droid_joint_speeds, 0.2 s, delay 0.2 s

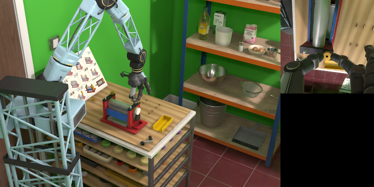R joints 48 30 16 125 -17 27 -7, 490 -297 189, 0 0 -100, 98 -21 0, 17, tips 0 -22 175, 30 103 173, 0 19 177, -30 99 175. Torso joints 684. Base. Camera -1330 -820 1347, 83 23 -51, 27 -96 0

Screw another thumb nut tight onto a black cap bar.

[-0.48, -0.02, -0.56, 0.00, 0.61, -0.01, 1.52, 0.99, 0.000, 0.000, 0.000, 0.000, -0.006, 0.003, 0.000, 0.000, 0.000, 0.000, -0.007, 0.003, 0.000, 0.000, 0.000, 0.00]
